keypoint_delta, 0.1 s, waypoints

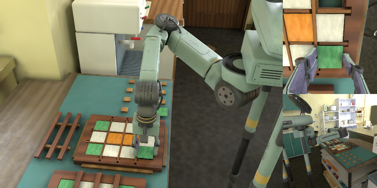R 18 742 670, 0 100 1, 99 0 -11, 54. Base. Camera 1557, 0 60 80, 100 0 0

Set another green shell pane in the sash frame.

R500503500505501500496501500 B500501500
